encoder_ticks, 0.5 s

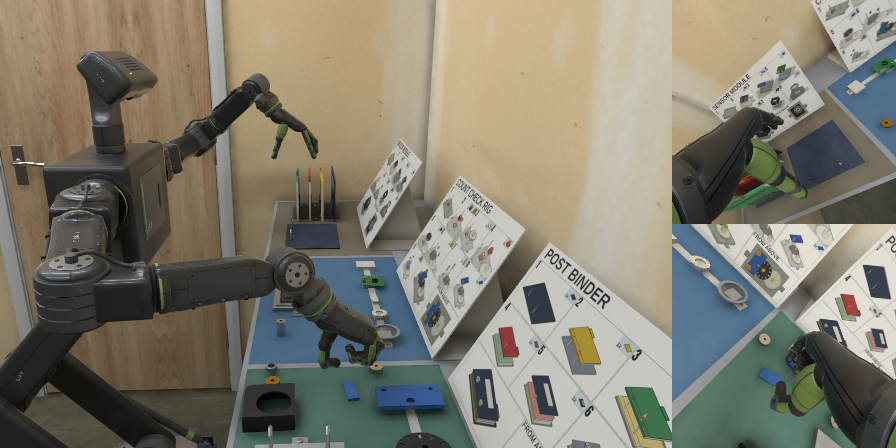R joints 83 75 -86 98 -103 52 -162, 517 -397 48, -1 0 -100, 99 15 -1, 19, tips 17 23 107, 17 70 108, 6 44 74, -10 40 66, -21 39 60. L joints 97 81 -58 113 86 -93 31, 412 383 265, 1 0 -100, -100 0 -1, 96, tips 15 12 123, 21 -106 124, 4 -106 125, -13 -107 122, -28 -104 102. Torso joints 371. Base. Camera 446 -1166 565, 6 95 -32, 100 -6 1
2993,2903,1069,3161,882,2645,201,19,17,23,107,17,70,108,6,44,74,-10,40,66,-21,39,60,3149,2967,1388,3332,3028,988,2397,96,15,12,123,21,-106,124,4,-106,125,-13,-107,122,-28,-104,102,371,0,0,2048

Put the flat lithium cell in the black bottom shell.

2982,2901,1029,3144,872,2591,199,19,16,23,106,16,71,108,6,44,74,-10,41,66,-21,39,60,3147,2968,1387,3334,3027,991,2397,96,15,12,123,21,-106,124,4,-106,125,-13,-107,122,-28,-104,102,373,0,0,2048
